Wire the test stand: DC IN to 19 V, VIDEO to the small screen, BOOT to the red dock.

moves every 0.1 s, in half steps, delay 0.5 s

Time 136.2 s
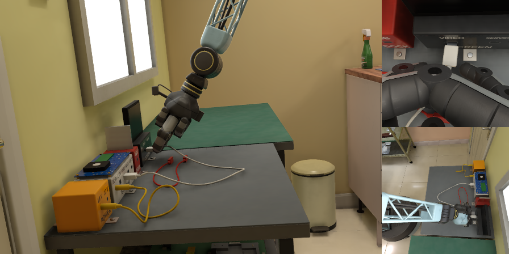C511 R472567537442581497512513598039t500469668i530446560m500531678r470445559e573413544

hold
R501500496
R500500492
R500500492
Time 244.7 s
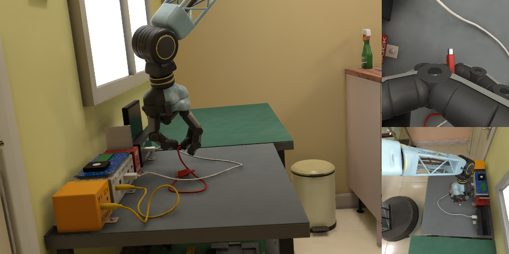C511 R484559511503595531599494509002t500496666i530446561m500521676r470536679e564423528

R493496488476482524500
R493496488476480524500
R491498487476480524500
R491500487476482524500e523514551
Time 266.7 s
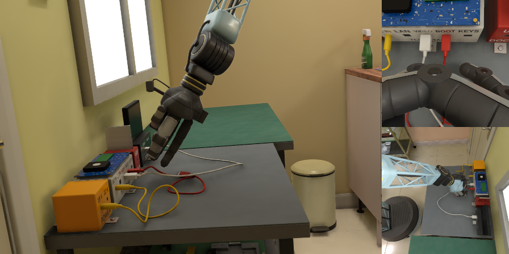C511 R472559489442581492509517598020t500487665i530446561m500531678r470529679e570412537

R531504493518532489500
R532508491518532489500
R530510490520532489500
R530512490520530489500
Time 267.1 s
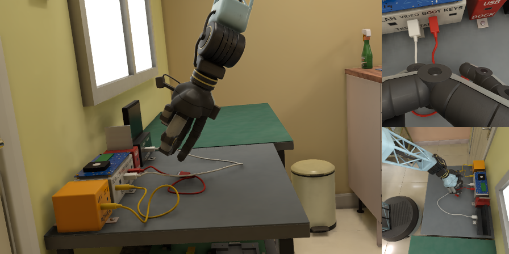C511 R482557488449585515533503594020t500487665i530446561m500531678r470529679e568404519

R528514491518528489500
R525514493515526490500e487540467
R521518494511520493500
R516520494507512496500
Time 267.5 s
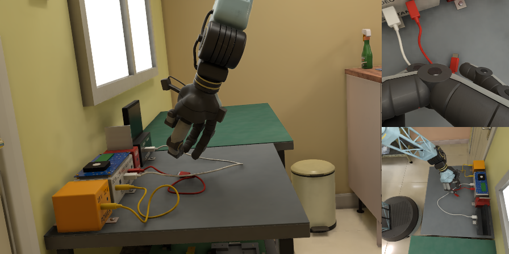C511 R490558488462585536553488584020t500487665i530446561m500531678r470529679e566405506

R509512498505506497500
hold
hold
hold
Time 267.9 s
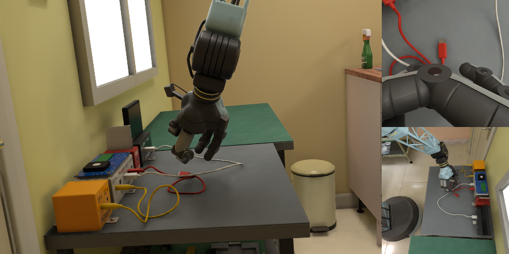C511 R495560486475582551566476571020t500487665i530446561m500531678r470529679e563412497

Rt500502500r500509500
Rr500514502
Rr500514502
Rr500514501
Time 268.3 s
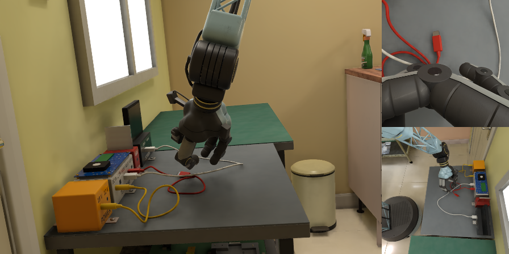C511 R498563486482581557571470564020t500487665i530446561m500531678r470529679e562416494

Rr500514501
Rr500514500
Rr500514500
Rr500514499
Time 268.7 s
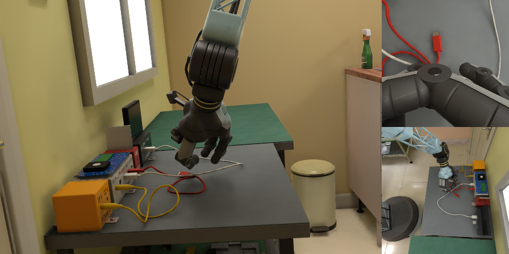C511 R498563486482581557570470564019t500488665i530446561m500531678r470536679e562416494

Rr500513498
Rr500511498
Rr500508498
hold
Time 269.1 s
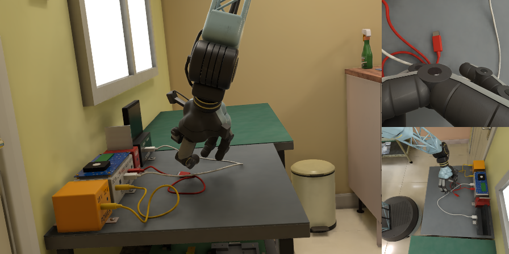C511 R498563486482581557570470564018t500489665i530446561m500531678r470553681e562416494

R499502502498500499500
R489510507490502497500
R479518515483502495500
R475524522477504493500
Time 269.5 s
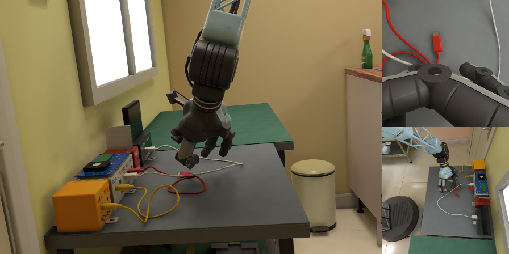C511 R498563486482581557570470564018t500489665i530446561m500531678r470568679e562416494

R474524524473504492500
R473528521479504494500
R473532521
R482534511496500499500
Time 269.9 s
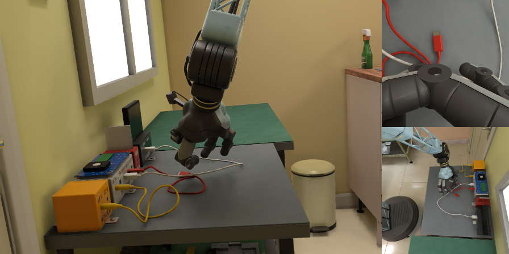C511 R497564486483582554571471565018t500489665i530446561m500531678r470572678e561417496

R490524505e497524510
R499512502
R499504502
Rm500500501
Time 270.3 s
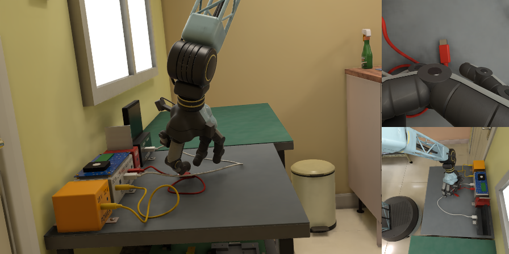C511 R492569491489590541571478567018t500489665i530446561m500531678r470572678e561422508

hold
hold
hold
Rm500500501
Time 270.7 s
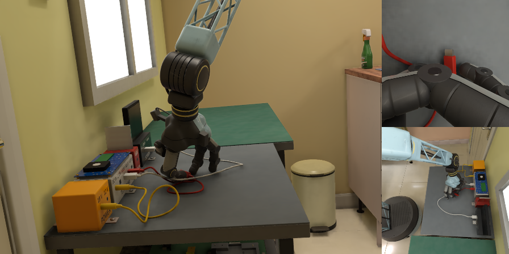C511 R489574492490591540571479567018t500489665i530446561m500530678r470572678e560427510

hold
Rm500494502
Rm500491500
hold
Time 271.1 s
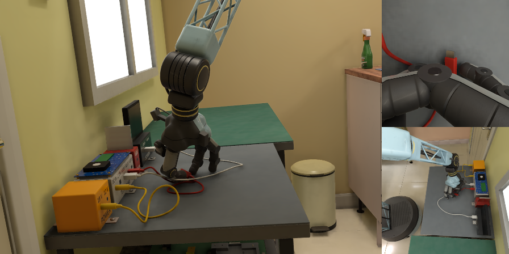C511 R489574492490591540571479567018t500489665i530446561m500531678r470572678e560427510

hold
hold
hold
hold
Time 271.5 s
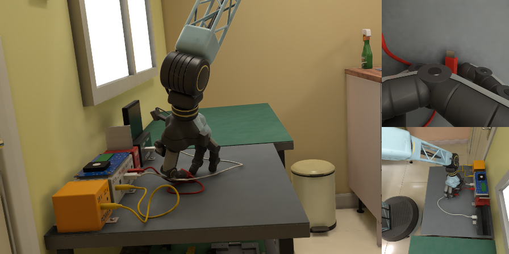C511 R489574492490591540571479567018t500489665i530446561m500530679r470572678e560427510

hold
hold
hold
R498504501500498506500
